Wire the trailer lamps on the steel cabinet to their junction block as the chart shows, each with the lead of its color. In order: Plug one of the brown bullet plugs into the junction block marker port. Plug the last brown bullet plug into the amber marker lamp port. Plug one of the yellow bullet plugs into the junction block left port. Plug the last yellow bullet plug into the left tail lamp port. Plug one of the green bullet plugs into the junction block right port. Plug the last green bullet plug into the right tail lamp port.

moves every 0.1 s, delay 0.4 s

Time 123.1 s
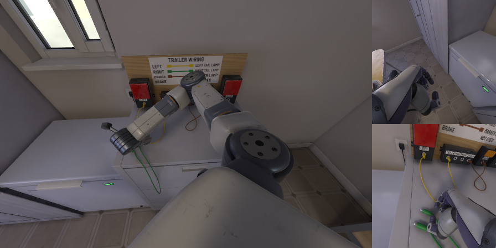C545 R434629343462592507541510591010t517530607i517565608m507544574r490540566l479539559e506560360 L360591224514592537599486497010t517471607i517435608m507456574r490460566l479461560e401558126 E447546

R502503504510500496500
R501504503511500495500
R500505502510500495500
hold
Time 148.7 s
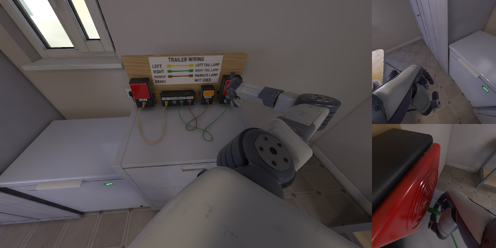C545 R569625424470584546595527513001t518535605i519557607m506545563r490543556l478542551e596562326 L360591224514592537599486497010t517471607i517435608m507456574r490460566l479461560e401558126 E447546

R496500510500504501500
R496500512500503500500
R496500513500500500500
R496500514500497500500
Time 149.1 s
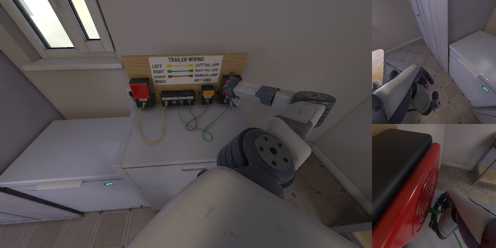C545 R569625425474584548596527506000t516536604i519557607m506545563r490543556l478542551e595561329 L360591224514592537599486497010t517471607i517435608m507456574r490460566l479461560e401558127 E447546

R498500512500495500500
R499499511501493500500
R500499508501494500500
R499500504
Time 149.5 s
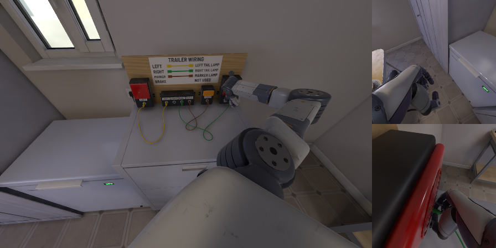C545 R569625427475584549596528502000t515537604i519557607m506545563r490543556l478542551e593560332 L360591224514592537599486497010t517471607i517435608m507456574r490460566l479461560e401558127 E447546

R498500500500500500500
R498499499
R498499499
hold
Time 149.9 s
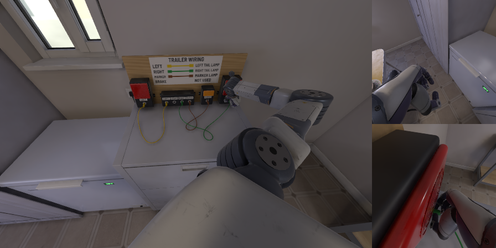C545 R569625427472583548596527509000t514537604i519557607m506545563r490543556l478542551e594560330 L360591224514592537599486497010t517471607i517435608m507456574r490460566l479461560e401558127 E447546

hold
hold
hold
Rt502510495i502489494
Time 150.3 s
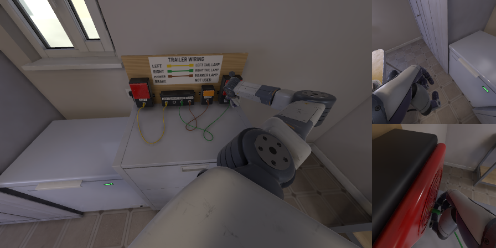C545 R569625426472583548596527508000t516536604i519557607m506545563r490543556l478542551e594560328 L360591224514592537599486497010t517471607i517435608m507456574r490460566l479461560e401558126 E447546

Rt499500500i500499500
Rt500498500i500502500
Rt500495501i500503499
Rt500492500i499508499m500499503r500499502l500499501
Rt501491501i499508499m500499506r501497503l501497503
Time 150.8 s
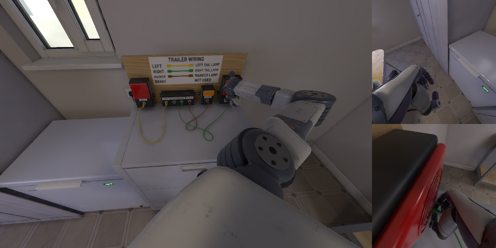C545 R569625426472583548596527508000t516536604i519557608m506545563r490543556l478542551e594560329 L360591224514592537599486497010t517471607i517435608m507456574r490460566l479461560e401558126 E447546

Rt501496501i499506500r500498506l501498505
Ri500501500m500500506r500499504
Rt501501501m500500503
Rm500500504r500500502l500501503e500492501
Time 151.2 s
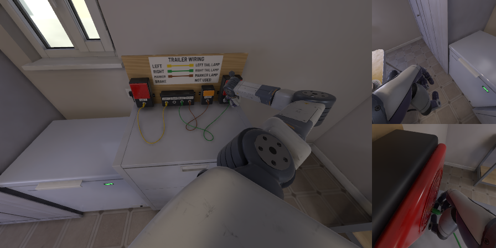C545 R569625426472583548596527509009t515530605i518564608m506544564r490542557l478541551e595560329 L360591224514592537599486497010t517471607i517435608m507456574r490460566l479461560e401558126 E447546

Rm500500504r500500502e499486503
Rm500500505r500500502l500500502e498482505
Rm500501505r500500502l500500501e498481505
Rm500501504r500500502e498483505
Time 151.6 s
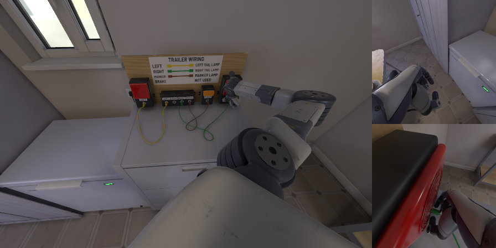C545 R569625426472583548596527508013t517527606i518567607m506544571r490540561l478539556e595559329 L360591224514592537599486497010t517471607i517435608m507456574r490460566l479461560e401558126 E447546

R500501500r500500502l501500501e497485504 Le500500500
Re496486504
Re495486505
Rm499500501e494485506
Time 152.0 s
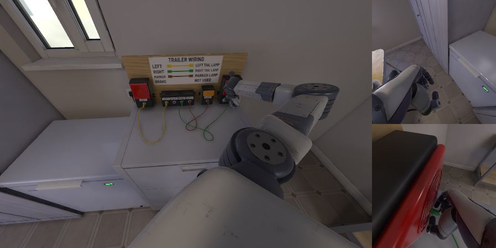C545 R569624426472583548596527508013t517527606i518567607m506544575r490540564l478540558e594552331 L360591224514592537599486497010t517471607i517435608m507456574r490460566l479461560e401558126 E447546

Re494487506
Rm499499500e495487504
Rm500499499e495488504
Re494488505
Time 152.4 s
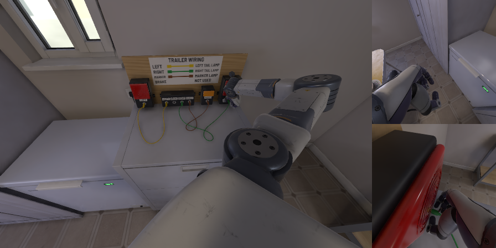C545 R569625426472583548596527508013t517527606i518567607m506544576r490540566l479540559e592548332 L360591224514592537599486497010t517471607i517435608m507456574r490460566l479461560e401558126 E447546

Re493486505
Rm500500499e493487505
Re493489505
Re493490505
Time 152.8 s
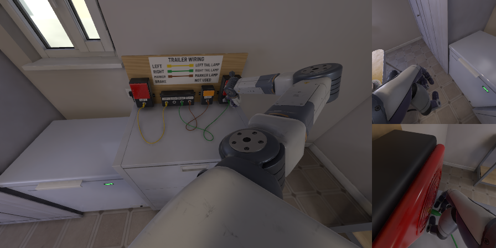C545 R569625426472583548596527509013t517527606i518567607m505544576r490540566l479540559e590542334 L360591224514592537599486497010t517471607i517435608m507456574r490460566l479461560e401558126 E447546

Rm501500499e492488505
Re491487505
Re491488505
Re490487505
